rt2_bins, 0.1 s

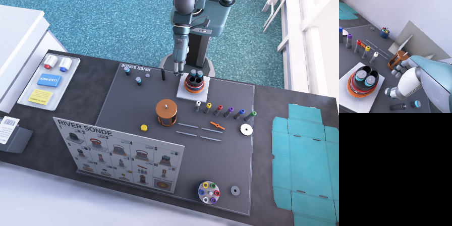R 490 96 158, -1 9 -100, 100 6 0, 43, tips 15 18 124, 24 75 126, 7 76 125. Base. Camera 909 216 732, -33 -15 -93, -36 93 -2

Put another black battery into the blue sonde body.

0 134 111 127 126 128 120 142 128 128 128 128 128 128 128 128 128 128 128 128
